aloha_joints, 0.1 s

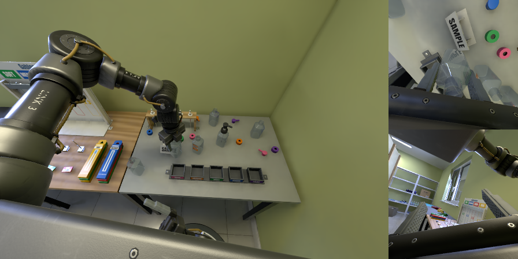R joints -20 3 -49 111 -37 18 -41, 155 172 265, 14 85 50, 78 -41 47, 110. L joints 98 18 -125 103 -56 1 48, 495 164 135, 0 0 -100, 82 -57 0, 54. Torso joints 810. Base. Head 9 51. Camera 126 13 721, 63 10 -77, 15 -99 0
[1.712, 0.311, -2.189, 1.792, -0.980, 0.015, 0.831, 0.49, -0.346, 0.050, -0.859, 1.937, -0.638, 0.318, -0.718, 1.00, 0.810, 0.000, 0.000, 0.000, 0.154, 0.882]

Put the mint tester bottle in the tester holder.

[1.723, 0.173, -2.225, 1.786, -0.928, 0.024, 0.413, 0.46, -0.344, 0.052, -0.859, 1.926, -0.639, 0.328, -0.723, 1.00, 0.813, 0.000, 0.000, 0.000, 0.154, 0.882]
